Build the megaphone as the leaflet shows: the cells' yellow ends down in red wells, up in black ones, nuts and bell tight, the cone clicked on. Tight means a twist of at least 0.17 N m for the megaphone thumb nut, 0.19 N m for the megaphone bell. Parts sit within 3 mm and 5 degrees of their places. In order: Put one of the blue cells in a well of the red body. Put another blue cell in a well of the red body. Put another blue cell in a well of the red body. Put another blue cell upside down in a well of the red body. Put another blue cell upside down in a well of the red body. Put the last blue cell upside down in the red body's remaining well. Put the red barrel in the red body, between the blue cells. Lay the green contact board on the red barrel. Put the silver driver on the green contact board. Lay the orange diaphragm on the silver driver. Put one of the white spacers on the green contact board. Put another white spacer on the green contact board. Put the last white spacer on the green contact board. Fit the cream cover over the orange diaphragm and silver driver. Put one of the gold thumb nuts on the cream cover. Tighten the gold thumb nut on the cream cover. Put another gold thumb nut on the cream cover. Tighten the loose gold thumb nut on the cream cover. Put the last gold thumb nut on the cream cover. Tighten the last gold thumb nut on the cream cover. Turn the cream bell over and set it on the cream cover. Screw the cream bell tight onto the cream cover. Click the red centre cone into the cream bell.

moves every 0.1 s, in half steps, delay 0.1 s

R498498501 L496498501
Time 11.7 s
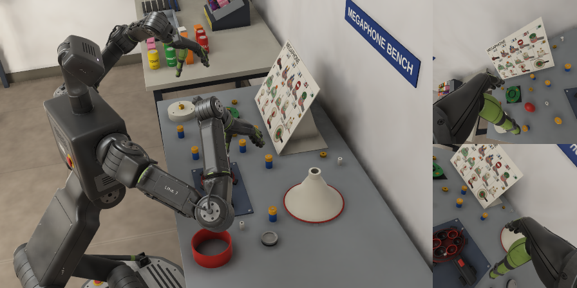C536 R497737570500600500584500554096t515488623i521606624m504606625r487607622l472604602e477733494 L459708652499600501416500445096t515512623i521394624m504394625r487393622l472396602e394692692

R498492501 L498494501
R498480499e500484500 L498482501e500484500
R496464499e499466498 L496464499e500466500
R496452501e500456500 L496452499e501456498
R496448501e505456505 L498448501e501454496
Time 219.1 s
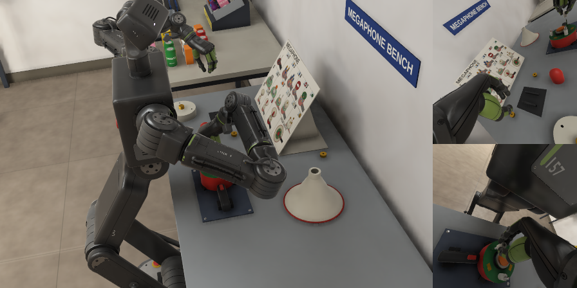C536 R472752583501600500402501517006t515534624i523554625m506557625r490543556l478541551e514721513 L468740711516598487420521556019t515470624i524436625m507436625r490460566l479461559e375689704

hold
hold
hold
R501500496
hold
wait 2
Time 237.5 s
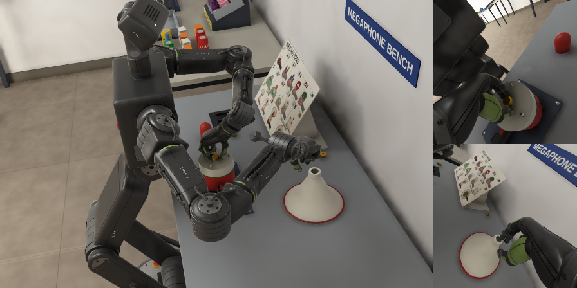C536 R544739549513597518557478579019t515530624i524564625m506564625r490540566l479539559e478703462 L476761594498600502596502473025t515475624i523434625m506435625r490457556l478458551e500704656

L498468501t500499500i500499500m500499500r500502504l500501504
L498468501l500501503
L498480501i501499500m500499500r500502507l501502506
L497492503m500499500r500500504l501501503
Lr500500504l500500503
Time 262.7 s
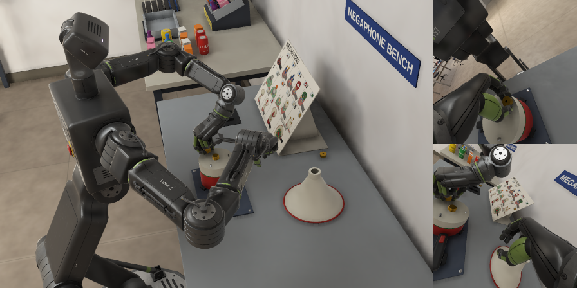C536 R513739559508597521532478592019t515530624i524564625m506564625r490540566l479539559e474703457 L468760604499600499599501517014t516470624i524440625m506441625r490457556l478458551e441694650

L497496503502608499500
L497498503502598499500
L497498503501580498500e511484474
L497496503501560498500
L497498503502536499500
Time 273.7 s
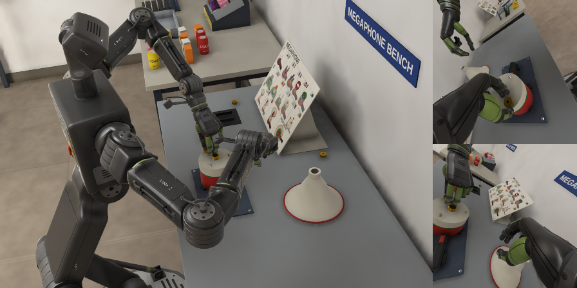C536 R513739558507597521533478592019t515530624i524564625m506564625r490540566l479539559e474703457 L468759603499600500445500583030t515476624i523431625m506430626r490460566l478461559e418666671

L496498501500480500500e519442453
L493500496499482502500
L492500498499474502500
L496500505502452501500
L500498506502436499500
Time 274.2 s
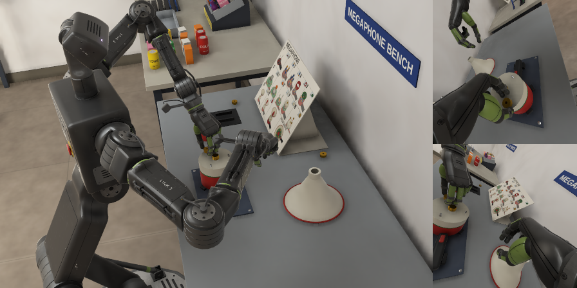C536 R513739558507597521533478592019t515530624i524564625m506564625r490540566l479539559e474703457 L468760603498600500427498568030t515476624i523431625m506430626r490460566l478461559e416671674

L501498502501424498500e504572518
L500496500501408498500
L501496498502396501500e555544465
L501498498502390501500e577532438
L498500499502392501500
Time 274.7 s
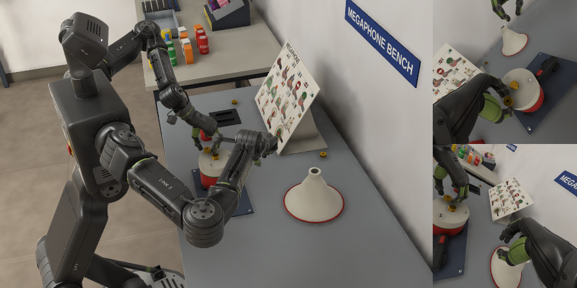C536 R513739559508597521533478592019t515530624i524564625m506564625r490540566l479539559e474702457 L468759604499600500400499492030t515476624i523431625m506430626r490460566l478461559e426685670

L496500501502406501500e565526431
L495500503502424501500
L496498501504444501500
L494498500502464501500
L496500501501482502500
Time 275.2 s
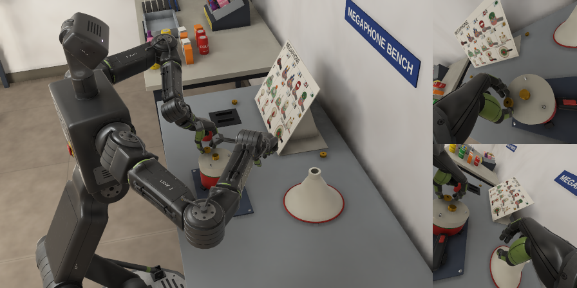C536 R513739559508597521532478592019t515530624i524564625m506564625r490540566l479539559e474703457 L468759604500600500430500428030t515476624i523431625m506430626r490460566l478461559e437692658

hold
hold
L496502499501502498500t500497500i500502500m500503500
L496504499t500495500i500505500m500506500
Lt500495500
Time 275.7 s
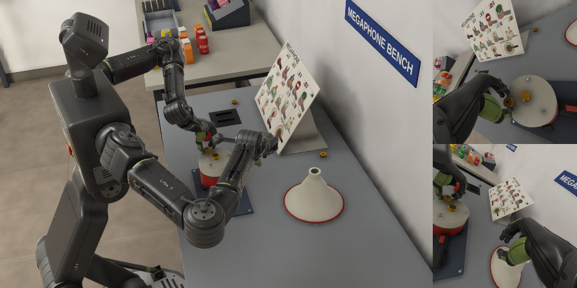C536 R513739559508597521532478592019t515530624i524564625m506564625r490540566l479539559e474703457 L468760604500600501434500425027t515474624i523432625m506432626r490460566l478461559e437692657

L498500501t500495500i500505500m500506500
Lt500501500i500505500m500506500
L498500501500502500500i500505500m500503500
L498500501500520500500i500505500m500500499
L498500501500544500500t500497500i500501500m500502499e479480530
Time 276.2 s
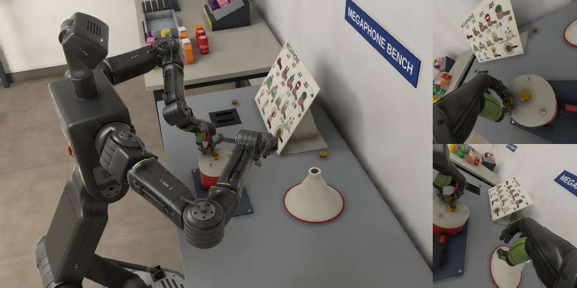C536 R513739559507597521533478592019t515530624i524564625m506564625r490540566l479539559e474703457 L468760604500600501432500427020t515474625i524440626m506438626r490460566l478461559e437692658

L498498501500570500500t501486497i499504498m500507497r500500499l501500499
L496498499498590499500t502477493i498509496m499511496r500500497l501500497e446468560
L496498501498604499500t502470489i498513495m499514494
L498496501498610499500i498513495r500500497l501500497e427462563
L498496501499612498500t500472489i498514495m500515493r500500497l501499497
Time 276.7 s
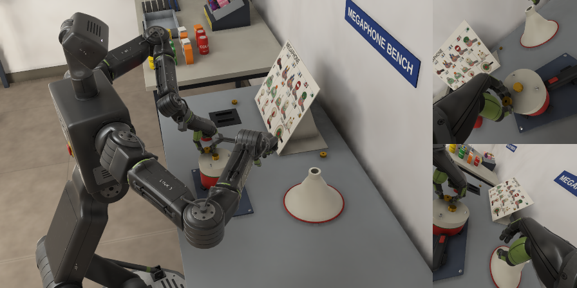C536 R513739559508597521533478592019t515530624i524564625m506564625r490540566l479539559e474703457 L468760604499600501400499495015t517470624i524440625m506440625r490460563l479461557e422683673

L496498501499608498500
L496496501498588499500r500500497l500500498e483432495
L496496499498564499500l500500498
L495498496498552499500r500499497e526406441
L499496502499540498500t501475491i497511496m498515494l500499498e529410431
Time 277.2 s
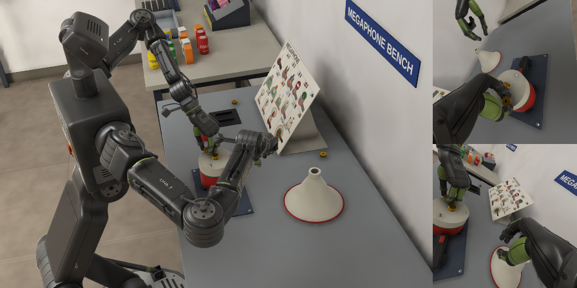C536 R513739559507597521533478592019t515530624i524564625m506564625r490540566l479539559e474703456 L468761603499600501428499569015t515470624i524442625m508439625r490460559l479460553e419665670

L505496504501526498500t502479493i498508497m498513495r500499498e510476478
L503496503501518498500r499499498l500499499
L497498503500518500500t501475491i498510496m498513494l500499499
L499498502498518499500t501472490i498511496m499514493r500499499
L499496502500518500500t500472489i497513495m499515492r500498499l500499500
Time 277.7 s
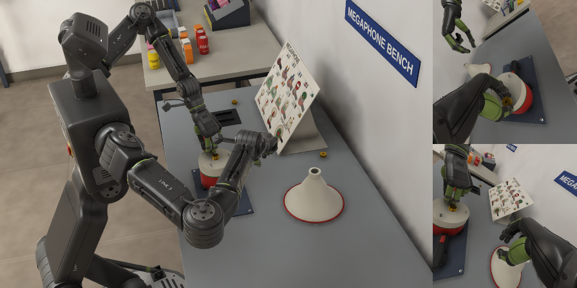C536 R513739559508597521532478592019t515530624i524564625m506564625r490540566l479539559e474703457 L468760603500600500446499584015t517471624i524441625m506440626r490458556l478459551e418669672

L500496500500518500500
L500496500500518500500
L499496502500516500500
L499496502500524500500
L499496502500550500500e507554506
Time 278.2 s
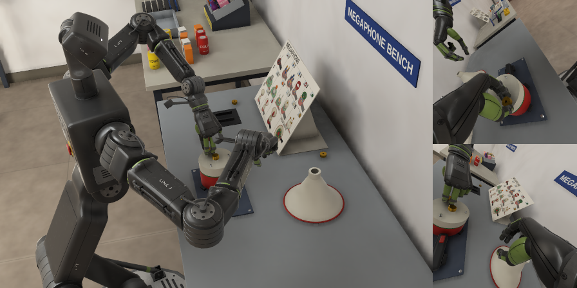C536 R513739559508597521532478592019t515530624i524564625m506564625r490540566l479539559e474703457 L468760603499600500461499592015t517471624i523441625m506441625r490457556l478458551e417679677

L499496502500572500500
L499496502500588500500
L499496502500602500500t498472489e555546457
L499496502500612500500
L499496502498616499500e572518426
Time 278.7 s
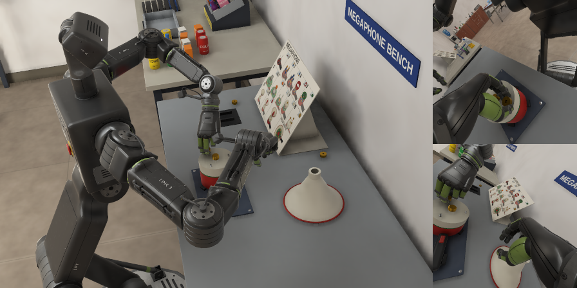C536 R513739559508598521532478592019t515530624i524564625m506564625r490540566l479539559e474703457 L467760603499600500536500593015t516471624i523441625m506440625r490457556l478458551e427692669

L499496502500618500500
L499496502501616498500e560498417
L498496501501616498500
L498496501502616501500e543494427
L498496501502612501500
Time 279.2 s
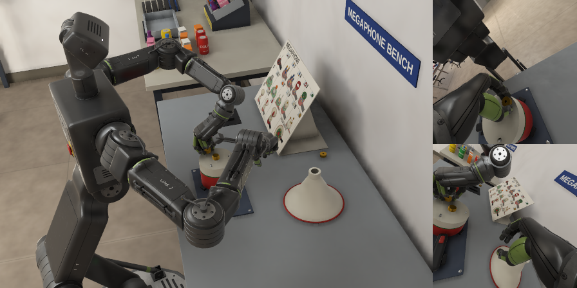C536 R513739559507597521532478592019t515530624i524564625m506564625r490540566l479539559e474703457 L468760604500600499599500512015t515471624i523441625m506440625r490457556l478458551e442692650

L498496501502604499500e524484449
L496496501502588499500
L496496501502568501500
L498496501502544501500
L498496501502520499500
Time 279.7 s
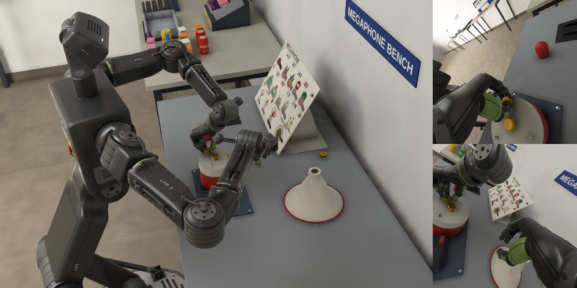C536 R513739559507597521532478592019t515530624i524564625m506564625r490540566l479539559e474703457 L468760604499600500578501437015t515471624i523441625m506440625r490457556l478458551e445689642

hold
Lt498479493i499509497m500512494
Lt498481494i499508497m500512495
hold
hold
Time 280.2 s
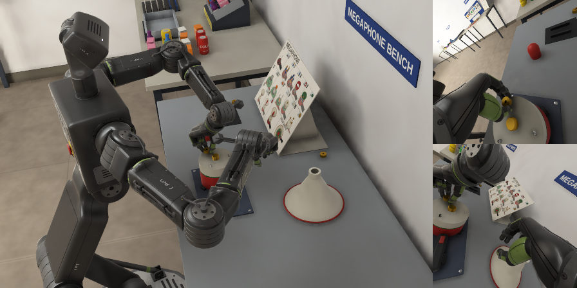C536 R513739559508597521532478592019t515530624i524564625m506564625r490540566l479539559e474703457 L468760604499600501575501434015t513471624i524442625m507439626r490457556l478458551e445689642

L496494501
hold
hold
L498494501500494500500t501483495i499505498m499510495
L498492501500484500500t500494498i500502499m500504498
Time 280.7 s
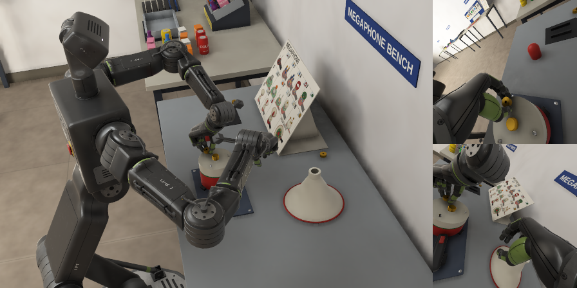C536 R513739559507597521532478592019t515530624i524564625m506564625r490540566l479539559e474703457 L468760604499600501576501435016t513471624i524442625m507439626r490457556l478458551e445689642

L498490501500462500500t500501500i500499500m500499500e496498507
L498490501500440500500t500503500i500497500m500497500e494502513
L496492501499418498500t501505500i500495500m500496499e488510530
Re500498500 L496496499499400498500t502506500i500490500m500493499r500501502l500501501e480516542
L498500501500392500500t502502500i500490500m499494499r500502506l501502505
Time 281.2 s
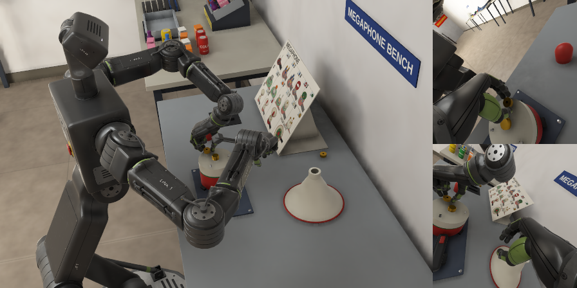C536 R513739559508597521532478592019t515530624i524564625m506564625r490540566l479539559e474703457 L468759604500600500600500492027t513477624i524436625m507433625r490457556l478458551e443691648

L498500501499390502500i500495500m499497500r500502504l500502504e467514561
L498498499498390499500t501498500r500503504l501501506
L498498499498390499500r500502504e447500575
L496498501498390499500l501501504
L498498501500390500500l500500502e434486569
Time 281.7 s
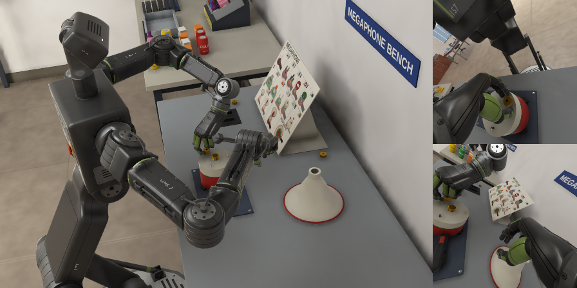C536 R513739559508597521532478592019t515530624i524564625m506564625r490540566l479539559e474703457 L468759603499600500558500582030t515476624i524431625m506430625r490461564l479461559e430692667

L498500501500390500500r500500502l500500501
L498498499501392498500r500499501e439462550
L496498499499406498500r500499501e457446528
L496498499499424498500r500499501e478426504
L498500499501432498500
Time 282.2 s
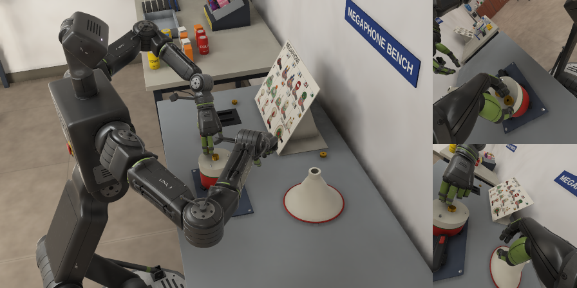C536 R513739559508597521533478592019t515530624i524564625m506564625r490540566l479539559e474703456 L468759604499600501470499596030t515476624i524431625m506430625r490460566l479461560e417680676

L498498499500448500500
L496496499498468499500
L496498501498478499500e514440462
L497498503500480500500e515444459
L496498501500480500500e510466472
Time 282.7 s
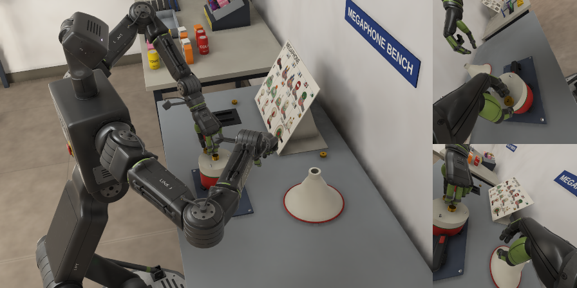C536 R513739559508597521533478592019t515530624i524564625m506564625r490540566l479539559e474703457 L468759604499600500441499580030t515476624i524431625m506430625r490460566l479461560e419661667

L492500498500480500500
L494500498499470502500
L499500504500448500500e476592558
L501498504502432499500
L501496502502418499500
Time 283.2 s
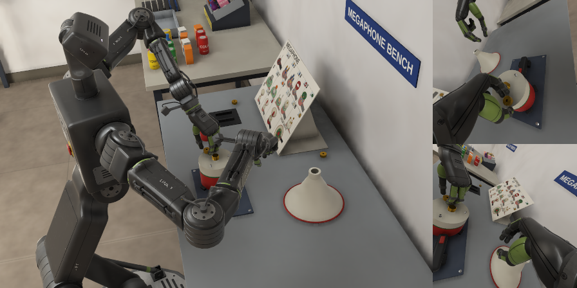C536 R513739559507598521532478592019t515530624i524564625m506564625r490540566l479539559e474703457 L468760604499600501414499552030t515476624i524431625m506430625r490460566l479461560e416676676

L500496500501404498500e535556487
L500498500501392498500
L501498498500388500500e578534436
L498498499500396500500
L496498501502410501500e563512428
